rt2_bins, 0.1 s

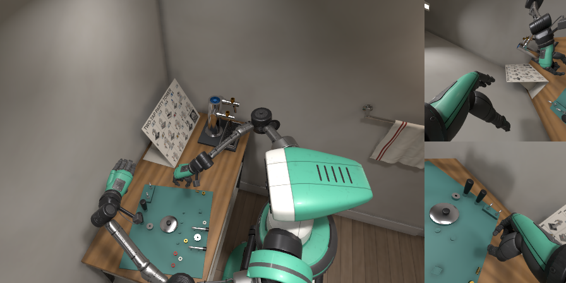R 503 -154 907, 0 -1 -100, 99 16 0, 13, tips 15 27 124, 16 67 125, 6 44 74, -10 40 66, -21 39 59. L 642 31 1161, 42 -50 -76, 14 86 -49, 96, tips 15 12 123, 21 -106 124, 4 -106 125, -13 -107 122, -28 -104 102. Base. Camera 169 501 2084, 18 -62 -76, -95 -30 2

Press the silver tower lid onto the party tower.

0 128 146 121 128 128 128 222 128 128 128 128 128 128 128 128 128 128 128 128 128 128 128 128 128 128 128 128 128 0 128 128 128 128 128 128 128 128 128 128 128 128 128 128 128 128 128 128
